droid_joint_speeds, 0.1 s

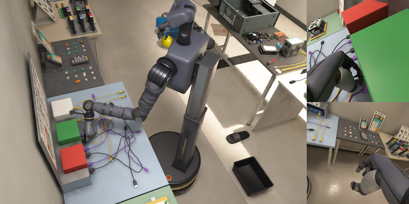R joints -16 50 40 121 84 -90 -12, 367 -397 294, -9 18 -98, 90 43 0, 16, tips 15 25 125, 15 69 126, 7 43 74, -10 40 66, -22 39 60. L joints 12 8 22 85 -38 -102 118, 397 520 49, 17 23 -96, 79 -61 0, 8, tips 12 -31 124, 15 -64 126, 7 -45 63, -10 -42 57, -22 -41 52. Torso joints 821. Base. Camera -359 1142 1423, 30 -60 -74, -87 -49 5

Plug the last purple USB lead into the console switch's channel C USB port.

[0.01, 0.01, -0.02, 0.00, -0.01, 0.01, 0.01, 0.84, 0.000, 0.000, 0.000, 0.000, 0.000, 0.000, 0.000, 0.000, 0.000, 0.000, 0.000, 0.000, 0.000, 0.000, 0.000, 0.01, 0.00, 0.00, -0.02, 0.00, 0.01, 0.00, 0.83, 0.005, 0.064, 0.001, 0.000, -0.047, -0.011, 0.000, 0.001, 0.020, 0.005, 0.006, 0.023, 0.000, 0.000, 0.000, 0.000, 0.000, 0.000, 0.00]
